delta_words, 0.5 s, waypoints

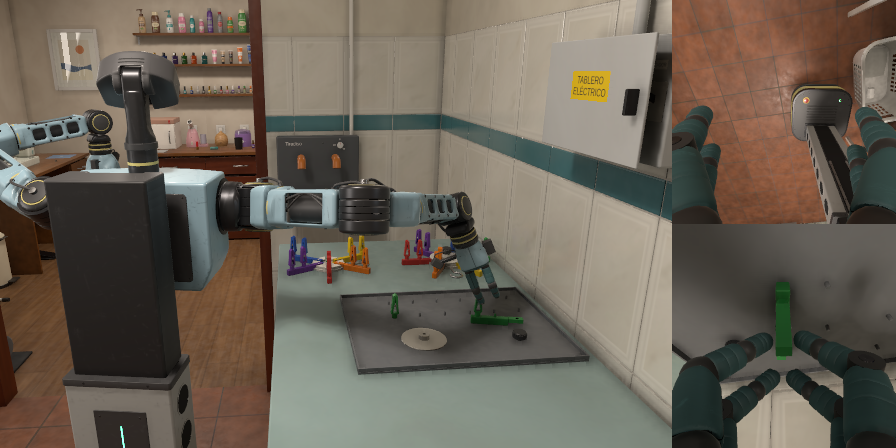R 347 502 1129, 41 91 -4, 12 -1 99, 16, tips 18 -16 129, 19 16 130, -19 9 128, -19 -11 129. L -655 356 1467, 0 100 0, 100 0 -8, 112, tips 19 66 131, 19 -66 131, -19 -66 131, -19 66 131. Base. Camera 582, 0 28 96, 100 1 0

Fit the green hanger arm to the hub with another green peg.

R left 28 up 37 away 14 tipnear 11 ccw 29 tipleft 6 open 9t501496502i500505500m500510503r500491502 L left 2 B500500500
